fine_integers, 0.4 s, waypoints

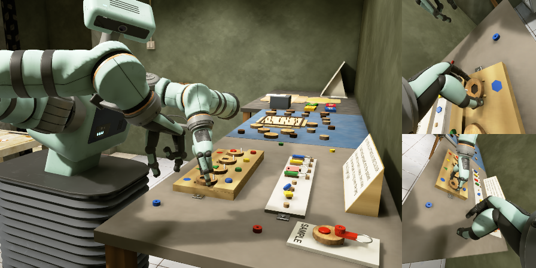R 503 -318 914, 0 0 -100, 50 87 0, 18, tips 13 18 105, 13 61 106, 5 36 63. L 506 -124 830, 12 7 -99, -54 84 0, 31, tips 13 -9 105, 13 -69 106, 5 -38 53. Base. Camera 776 -846 1118, -35 91 -23, 93 37 1
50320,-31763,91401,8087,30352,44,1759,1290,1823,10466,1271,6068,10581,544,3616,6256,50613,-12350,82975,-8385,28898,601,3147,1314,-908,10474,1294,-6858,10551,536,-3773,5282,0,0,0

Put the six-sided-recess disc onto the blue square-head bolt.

50320,-31759,91401,8087,30351,31,1757,1274,1823,10461,1268,6058,10578,541,3629,6191,50618,-12348,82983,-8387,28895,605,3605,1304,-641,10483,1320,-7116,10569,536,-3775,5273,-9,18,0
